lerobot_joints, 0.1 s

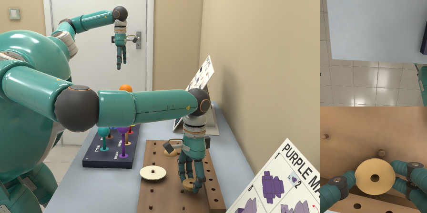R joints 91 67 -68 83 89 -84 -73, 574 -298 36, 1 0 -100, -33 94 0, 39, tips 0 -28 145, 12 28 147, -12 28 146. L joints 133 132 -93 126 -71 104 -67, 283 460 216, 0 0 -100, 0 -100 0, 126, tips 0 75 145, 12 -74 147, -12 -74 147. Torso joints 418. Base. Camera 482 -1042 508, 0 95 -32, 100 1 3
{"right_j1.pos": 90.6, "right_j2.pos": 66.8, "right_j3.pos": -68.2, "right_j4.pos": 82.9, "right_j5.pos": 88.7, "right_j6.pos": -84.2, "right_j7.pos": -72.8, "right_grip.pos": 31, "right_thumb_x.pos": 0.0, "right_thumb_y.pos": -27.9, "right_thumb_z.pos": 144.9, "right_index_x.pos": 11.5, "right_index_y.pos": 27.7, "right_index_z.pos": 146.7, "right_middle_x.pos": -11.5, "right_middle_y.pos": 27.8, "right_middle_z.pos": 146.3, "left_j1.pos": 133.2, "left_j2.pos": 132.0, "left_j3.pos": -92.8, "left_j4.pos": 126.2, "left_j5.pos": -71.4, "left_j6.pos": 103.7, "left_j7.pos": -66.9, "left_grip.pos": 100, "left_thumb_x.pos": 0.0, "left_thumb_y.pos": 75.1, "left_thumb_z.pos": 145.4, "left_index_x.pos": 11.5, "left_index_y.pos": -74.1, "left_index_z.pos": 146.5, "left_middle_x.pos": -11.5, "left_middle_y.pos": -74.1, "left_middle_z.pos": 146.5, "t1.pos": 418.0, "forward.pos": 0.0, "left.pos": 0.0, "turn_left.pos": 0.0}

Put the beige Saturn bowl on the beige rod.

{"right_j1.pos": 92.4, "right_j2.pos": 67.7, "right_j3.pos": -67.0, "right_j4.pos": 85.2, "right_j5.pos": 89.7, "right_j6.pos": -86.9, "right_j7.pos": -70.8, "right_grip.pos": 19, "right_thumb_x.pos": 0.0, "right_thumb_y.pos": -15.1, "right_thumb_z.pos": 141.2, "right_index_x.pos": 11.5, "right_index_y.pos": 16.9, "right_index_z.pos": 144.5, "right_middle_x.pos": -11.5, "right_middle_y.pos": 18.0, "right_middle_z.pos": 144.3, "left_j1.pos": 133.2, "left_j2.pos": 132.0, "left_j3.pos": -92.8, "left_j4.pos": 126.2, "left_j5.pos": -71.4, "left_j6.pos": 103.7, "left_j7.pos": -66.9, "left_grip.pos": 100, "left_thumb_x.pos": 0.0, "left_thumb_y.pos": 75.1, "left_thumb_z.pos": 145.4, "left_index_x.pos": 11.5, "left_index_y.pos": -74.1, "left_index_z.pos": 146.5, "left_middle_x.pos": -11.5, "left_middle_y.pos": -74.1, "left_middle_z.pos": 146.5, "t1.pos": 418.0, "forward.pos": 0.0, "left.pos": 0.0, "turn_left.pos": 0.0}
